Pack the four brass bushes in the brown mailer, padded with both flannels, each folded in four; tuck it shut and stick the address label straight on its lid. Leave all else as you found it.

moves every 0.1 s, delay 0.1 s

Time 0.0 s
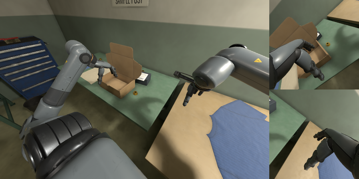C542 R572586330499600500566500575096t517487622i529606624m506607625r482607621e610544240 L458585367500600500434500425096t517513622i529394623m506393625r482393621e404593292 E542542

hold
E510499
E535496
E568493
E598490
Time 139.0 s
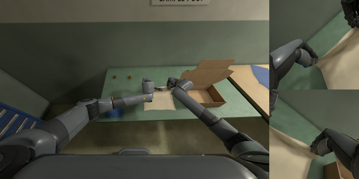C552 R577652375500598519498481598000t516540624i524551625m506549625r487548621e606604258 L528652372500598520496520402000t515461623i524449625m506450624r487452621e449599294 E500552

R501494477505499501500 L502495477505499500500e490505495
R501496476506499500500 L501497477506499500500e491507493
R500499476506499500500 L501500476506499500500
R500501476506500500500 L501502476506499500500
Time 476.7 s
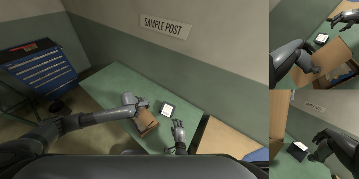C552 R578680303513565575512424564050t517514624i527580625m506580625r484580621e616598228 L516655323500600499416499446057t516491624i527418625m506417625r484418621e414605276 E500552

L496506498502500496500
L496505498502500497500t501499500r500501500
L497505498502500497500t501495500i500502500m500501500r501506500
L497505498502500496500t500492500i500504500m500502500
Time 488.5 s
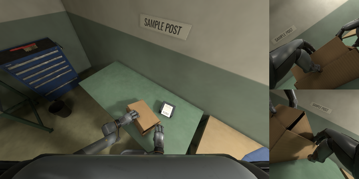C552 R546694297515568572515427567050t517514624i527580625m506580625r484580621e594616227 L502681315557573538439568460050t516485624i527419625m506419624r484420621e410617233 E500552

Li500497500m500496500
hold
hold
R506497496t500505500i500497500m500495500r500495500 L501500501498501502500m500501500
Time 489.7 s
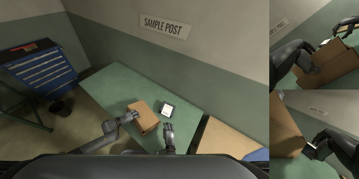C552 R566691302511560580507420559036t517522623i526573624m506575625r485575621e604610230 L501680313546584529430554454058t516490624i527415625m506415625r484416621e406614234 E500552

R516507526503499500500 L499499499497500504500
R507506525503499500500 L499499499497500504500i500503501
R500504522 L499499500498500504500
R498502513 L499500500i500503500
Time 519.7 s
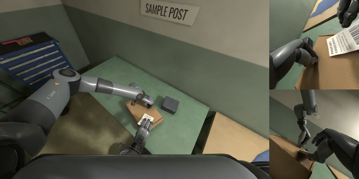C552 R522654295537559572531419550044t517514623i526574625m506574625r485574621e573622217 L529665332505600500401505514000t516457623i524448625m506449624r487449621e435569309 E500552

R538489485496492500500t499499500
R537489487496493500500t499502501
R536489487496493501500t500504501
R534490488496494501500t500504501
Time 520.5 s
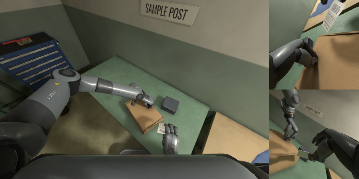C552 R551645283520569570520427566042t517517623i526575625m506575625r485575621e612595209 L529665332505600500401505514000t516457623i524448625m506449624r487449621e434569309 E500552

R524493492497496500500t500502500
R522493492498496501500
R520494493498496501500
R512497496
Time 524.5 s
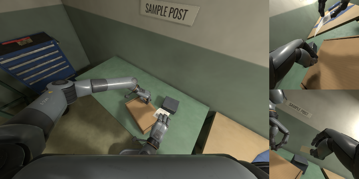C552 R541638300542554573538417539014t517535621i525563623m506567624r486565621e591615214 L524657338522597488405524518000t516459623i524448625m506450624r487449621e427578304 E500552

R481506516504507501500i500497500m500497500r500497500e462516506 L496498506497501495500
R480508516504507501500e461513504 L497497506497501495500
R481508515504506500500m500498500r500498500e463510507 L496497506497501496500
R482508515504505500500t500501500i500499500e464508507 L496498505497501496500
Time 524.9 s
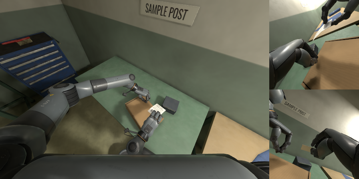C552 R533640307550549572543414529007t518538620i525560623m506564624r486562621e575622218 L523656341528594483407531519000t516459623i524448625m506450624r487449621e428582303 E500552

R483509514503505501500t500502500i500499500e466506508 L497498505498502496500
R484508513503505501500t500500501 L497497505498502496500t501497500
R486507513503506500500t500501500i500499500 L497498504497501496500
R487507512503505500500 L497499504497501497500
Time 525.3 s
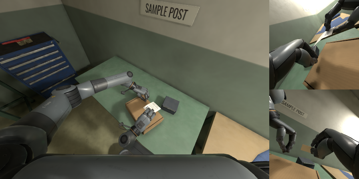C552 R526644312556545570545413521006t518539621i525559623m506563623r486561621e560625223 L521655343533592479409538520000t516459623i524448625m506450624r487449621e430584302 E500552

R488507512t500504499i500497499m500497500r500497500 L497498505498501497500
R489506511501501501500 L498498504499501497500
R491506511t500499501i500500501m500499500 L498498504498501498500m500501500
R492506511t500495502i500502501r500498500e494500517 L498498503498501498500
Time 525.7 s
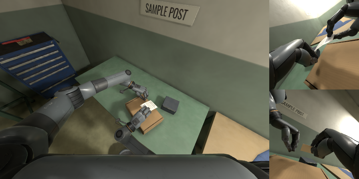C552 R520647317558543569546413516000t518542620i524557622m506560623r486558621e551626230 L520654344537589475412542520000t516459623i524448625m506449624r487449621e432586301 E500552

R492506512m500500501e498500522 L498498503498501497500
R494504509r500498500e499500517 L498499503
Rt500499500
Ri500499500m500499500
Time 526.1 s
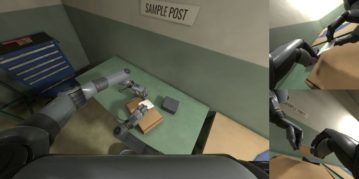C552 R518649322558543569546413516006t517537622i525559623m506561624r487556621e549626237 L519654345540588473413546520000t516459623i524448625m506449624r487449621e434586301 E500552

R500500499t500501500 Lt500498499
hold
hold
Lt503498499i500497501m500499500
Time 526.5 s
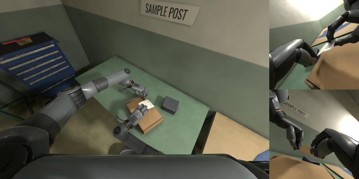C552 R518649322558543569546413516005t518538622i524558623m506560624r487556621e549626238 L520653346540588473413545520000t516459623i524448625m506449624r487449621e434586302 E500552

Rm500499500 Lt524488496i503472504m500486504r499493502
Lt542475485i506438494m500449507r497471505
Rr500499500 Lt544462472i508423477m500421493r494434496
Ri500499500 Lt525455461i507439470m500421477r493425482
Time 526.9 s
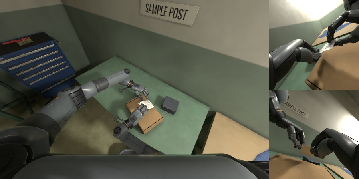C552 R518649322558543569546413516004t517538622i524558623m506559624r487556621e549626238 L520653345540588473413545520016t549444616i528405626m506418632r486431625e434586302 E500552

Lt502461464m500449475r494442476
Lt489474477m500478484
Rt500501500 Lt495491492i500501501m500495496
Lt496505504i497523519m500522513r501505504
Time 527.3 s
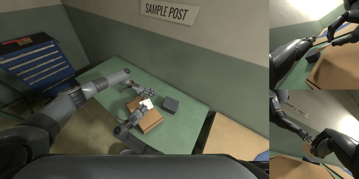C552 R518649322558544569546413516004t517538622i524557623m506559624r487555621e549626238 L520653345540588473413545520027t561399575i533359599m506353608r479362603e434586302 E500552

Lt494521511i494555529m500571514r504543518
Lt483534511i492577522m500597482r508586500
Rm500499500 Lt472544504i493566508m500575458r507586464
Lt471539496m500535454r504554451
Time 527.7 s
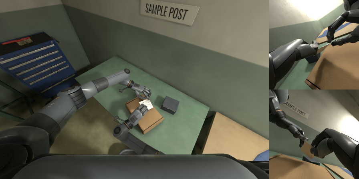C552 R518649322558543569546413516003t517539622i524557623m506559624r487555621e549626238 L519653345540588473413545520000t550422586i526422629m506439611r485427616e434586302 E500552

Rr500499500
Ri500499500 Lt490510494i500502499m500501492
Lt491505495i500497500m500500498r500501494
Rt500502500i500499500 Lt491504496i500495502m500500499r500500495
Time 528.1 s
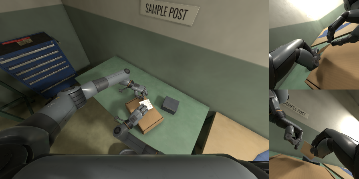C552 R518649322558543569546413516002t517539622i524556623m506558624r487554621e549626238 L519653345540588473413545520000t535452587i523460621m506456576r487460572e434586302 E500552

Rt500501500 Lt491504495i501493503
Lt497502498i500498501
Rm500499500r500499500 Lt499501498i500500499
Ri500499500 Lt498500498i500501500
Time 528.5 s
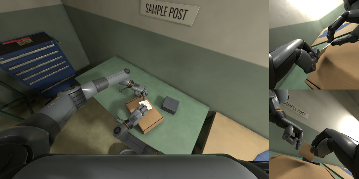C552 R518649322558543569546413516001t517540622i524556623m506558624r487554621e549626238 L519653345540588473413545520000t526456582i523453623m506456575r487460567e434586302 E500552

Rt500501500 Li500502499
hold
Rt500502500i500499500m500499500 Li500499500
Ri500498500 Li500500501
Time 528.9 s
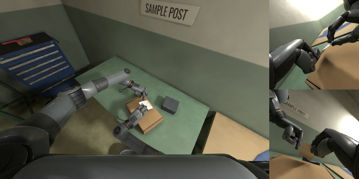C552 R518649322558543569546413516000t517540622i524555624m506557624r487553621e549626238 L519653345540588473413545520000t524456581i523455622m506456575r487460567e434586302 E500552

Rt500502500r500499500
Rt500503499i500498499m500499499
Ri500498500m500498500r500498500 Li500499500
Rt500503499 Li500501500
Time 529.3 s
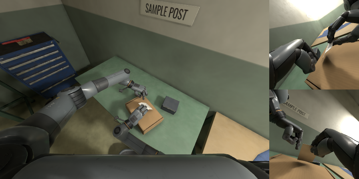C552 R518649322558543569546413516000t517541622i524554624m506556624r487552621e549626238 L519653345540588473413545520000t524456581i523454623m506456575r487460567e434586302 E500552

Rt500504499i500497499m500498500 Li500499501
hold
Rt501506498i500496498m500498499r500499500
Ri500496499
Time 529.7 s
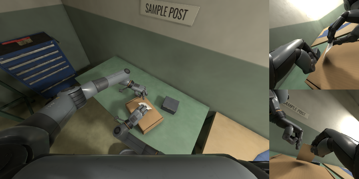C552 R518649322558543569546413516000t517542622i524554624m506556624r487551621e549626238 L519653345540588473413545520000t524456581i523453624m506456575r487460567e434586302 E500552

hold
hold
Rt501506498
Ri500495498m500498499
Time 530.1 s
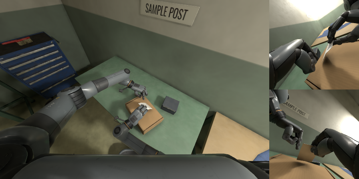C552 R518649322558543569546413516000t517542622i524554624m506555624r487550621e549626238 L519653345540588473413545520000t524457581i523453624m506456575r487460567e434586302 E500552

Rm500497499
Rt501507498
hold
hold
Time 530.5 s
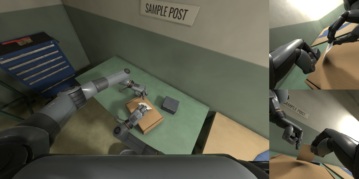C552 R518649322558543569546413516000t517542622i524554624m506555624r487550621e549626238 L519653345540588473413545520000t524457581i523453624m506456575r487460567e434586302 E500552

R500499500t501508497i500495498
Ri500494498m500497499 L500499500
Re503507500 Le496501502
Re505512499 Le494504503
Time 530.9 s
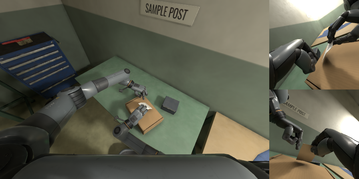C552 R518649322558544569546413516000t517542622i524554624m506555624r487550621e549626238 L520653345540588473413545520000t524457581i523453624m506456575r487460567e434586302 E500552

R500499500e505515498 Le492508502
Re504516498 Le492509501
Re505518499 Le491510502
Re505520499 Le491510502
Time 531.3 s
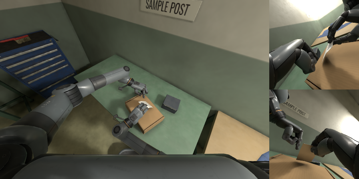C552 R518642322558544569546413516000t517542622i524553624m506555624r487550621e551625237 L519647346540588473413545520000t524457581i523453624m506456575r487460567e431582303 E500552

R501499500e504521499 Le491511502
Re504521499 Le492511502
Re503521500 Le492511502
Re503520501 Le493511501
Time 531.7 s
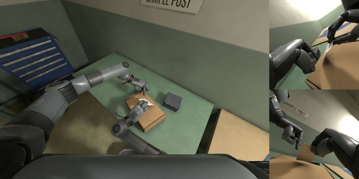C552 R518633322558544569546413517000t517542622i524553624m506555624r487550621e553625237 L519638346540588473413545520000t524457581i523453624m506456575r487460567e427578303 E500552

Re502519501 Le494511501
Re502517501 L501500499e495510501
R500500499e501515501 Le496508501
Re501512501 L500501500e497507501
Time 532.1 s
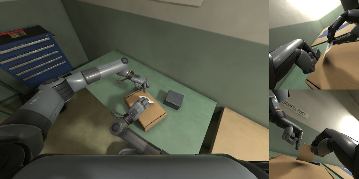C552 R518625322558544569546413517000t517542622i524553624m506555624r487550621e553625237 L520629346540588473413545520000t524457581i523453624m506456575r487460567e424575304 E500552

Re501510501 Le498506501
R500501500
hold
hold
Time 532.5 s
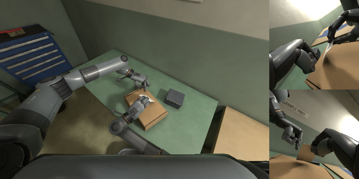C552 R518622322558544569546413516000t517542622i524553624m506555624r487550621e554626237 L520626346540588473413545520000t524457581i523453624m506456575r487460567e423574304 E500552

hold
hold
R500500500501501500500
R501501499502503501500
R501501499502504501500t502509497m500496498r500499500
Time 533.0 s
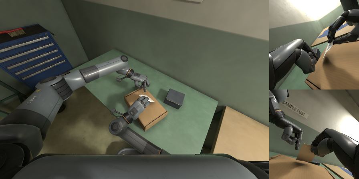C552 R518622322559543568547413515000t517542622i524553624m506555624r487550621e553626238 L520626346540588473413545520000t524457581i523453624m506456575r487460567e423574304 E500552

R501501498502505501500
R501501498503505502500
R501501499503505502500e495501508
R501501499503505502500
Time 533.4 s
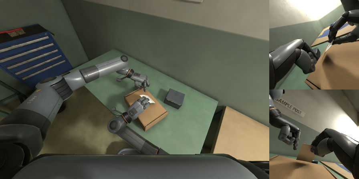C552 R518622321563542566550413508000t517542622i524554624m506554624r487549621e551626238 L520626346540588473413545520000t524457581i523453624m506456575r487460567e423574304 E500552

R500501499502504502500e497500508
hold
R500500500
hold
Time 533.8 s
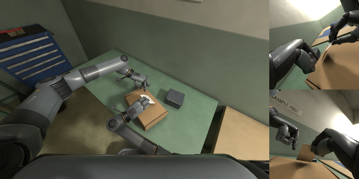C552 R518622320565542564551414504000t517542622i524554624m506554624r487549621e550626242 L520626346540588473413545520000t524457581i523453624m506456575r487460567e423573304 E500552

hold
R500501500 L502501498
R500503500500500501500 L503501495
R500504499499500502500 L504501494
R499504499 L504501494
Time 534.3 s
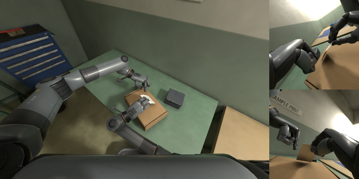C552 R518623321564542564552415504000t517542622i524554624m506554624r487549621e549626241 L520626345540588473413545520000t524457581i523453624m506456575r487460567e423574304 E500552

R499504499499500502500 L505502494
R498505499 L505502494
R498506498499500502500 L506502493
R497506498 L506502492
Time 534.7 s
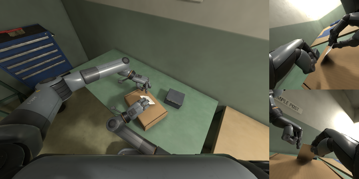C552 R518625320563545563554416505000t517542622i524554624m506554624r487549621e549626241 L522627342540588473413545520000t524457581i523453624m506456575r487460567e422574304 E500552

R497505498499500502500 L506503492
R497506498498500502500 L506504492
R497506498498500502500 L506505492
R497506498499500502500 L506505492
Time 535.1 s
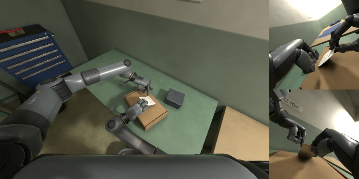C552 R517628319562548562556418507000t517542622i524554624m506554624r487549621e547625240 L525628339540588473413545520000t524457581i523453624m506456575r487460567e422575303 E500552

R497506498499500502500 L505506493
R497506498499500502500 L504507494
R498505498499500502500 L503507494
R498505499 L503507495e501501500
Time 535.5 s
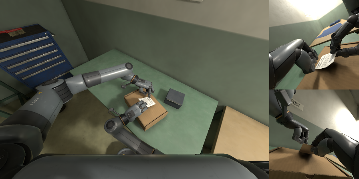C552 R515630318561550561559419508000t517542622i524554624m506554624r487549621e546625239 L527631336540588473413545520000t524457581i523453624m506456575r487460567e423577303 E500552

R498505499499500501500 L502506496e501500500
R499505499499500501500 L502505497e501501500
R499504499499500501500 L502505496
R499503499499500501500 L502505496
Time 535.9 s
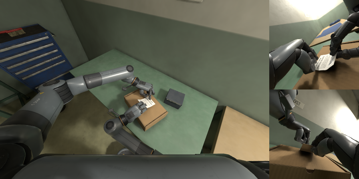C552 R514633318560552561560421509000t517542622i524554624m506554624r487549621e545625238 L528634334540588473413545520000t524457581i523453624m506456575r487460567e423577303 E500552

R499502499
hold
R500500500
hold
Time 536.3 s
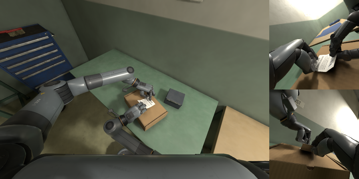C552 R514634318559553560561421510000t517542622i524554624m506554624r487549621e544625238 L529635333540588473413545520000t524457581i523453624m506456575r487460567e423578303 E500552

hold
L501502501
L501504501
L501504501
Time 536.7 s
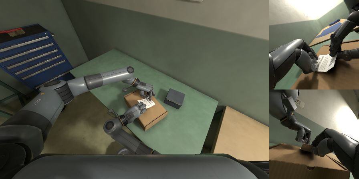C552 R514634318559553560561421510000t517542622i524554624m506554624r487549621e544625238 L529635333540588473413545520000t524457581i523453624m506456575r487460567e423578303 E500552

L501504501
L501505501
L500505500
L500505500
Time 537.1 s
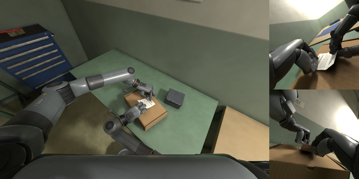C552 R514634318559553560561421510000t517542622i524554624m506554624r487549621e544625238 L529637334540588473413545520000t524457581i523453624m506456575r487460567e425579303 E500552

L500505499
L500505499
L500500500
hold
